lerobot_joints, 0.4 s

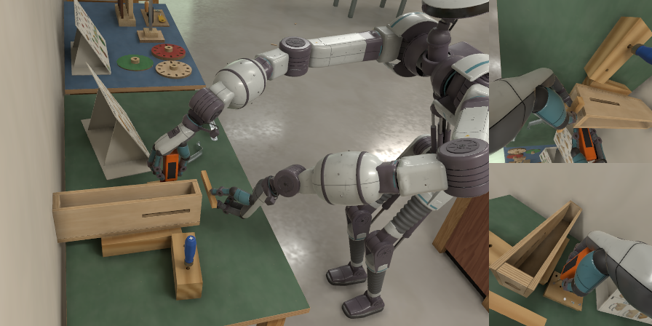R joints 106 1 -92 39 66 -55 43, 1008 89 970, -3 2 -100, 100 7 -3, 36, tips 23 30 153, 31 86 155, 6 87 155. L joints 118 50 -122 94 -105 14 27, 886 220 967, 84 -54 -8, 11 3 99, 5, tips 22 -40 153, 24 -76 155, 9 -56 79. Torso joints 487. Base. Camera 1193 1219 1888, -29 -75 -60, -96 26 13
{"right_j1.pos": 106.2, "right_j2.pos": 1.4, "right_j3.pos": -92.4, "right_j4.pos": 39.4, "right_j5.pos": 65.6, "right_j6.pos": -55.1, "right_j7.pos": 43.1, "right_grip.pos": 30, "right_thumb_x.pos": 22.6, "right_thumb_y.pos": 30.4, "right_thumb_z.pos": 152.9, "right_index_x.pos": 30.7, "right_index_y.pos": 85.9, "right_index_z.pos": 154.8, "right_middle_x.pos": 6.1, "right_middle_y.pos": 86.8, "right_middle_z.pos": 154.6, "left_j1.pos": 117.6, "left_j2.pos": 50.2, "left_j3.pos": -122.0, "left_j4.pos": 93.8, "left_j5.pos": -105.4, "left_j6.pos": 14.2, "left_j7.pos": 27.0, "left_grip.pos": 5, "left_thumb_x.pos": 21.8, "left_thumb_y.pos": -40.3, "left_thumb_z.pos": 152.8, "left_index_x.pos": 23.5, "left_index_y.pos": -76.2, "left_index_z.pos": 155.0, "left_middle_x.pos": 8.7, "left_middle_y.pos": -55.9, "left_middle_z.pos": 79.0, "t1.pos": 487.0, "forward.pos": 0.0, "left.pos": 0.0, "turn_left.pos": 0.0}

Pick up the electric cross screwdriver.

{"right_j1.pos": 108.0, "right_j2.pos": 2.2, "right_j3.pos": -91.1, "right_j4.pos": 41.2, "right_j5.pos": 65.8, "right_j6.pos": -57.5, "right_j7.pos": 42.9, "right_grip.pos": 18, "right_thumb_x.pos": 24.6, "right_thumb_y.pos": 67.4, "right_thumb_z.pos": 139.9, "right_index_x.pos": 29.6, "right_index_y.pos": 58.6, "right_index_z.pos": 145.7, "right_middle_x.pos": 6.5, "right_middle_y.pos": 74.2, "right_middle_z.pos": 150.0, "left_j1.pos": 117.6, "left_j2.pos": 50.4, "left_j3.pos": -121.8, "left_j4.pos": 94.0, "left_j5.pos": -105.8, "left_j6.pos": 14.3, "left_j7.pos": 27.3, "left_grip.pos": 0, "left_thumb_x.pos": 24.4, "left_thumb_y.pos": -61.1, "left_thumb_z.pos": 145.8, "left_index_x.pos": 26.6, "left_index_y.pos": -55.7, "left_index_z.pos": 148.1, "left_middle_x.pos": 8.7, "left_middle_y.pos": -56.1, "left_middle_z.pos": 79.1, "t1.pos": 487.1, "forward.pos": 0.0, "left.pos": -0.1, "turn_left.pos": 0.0}
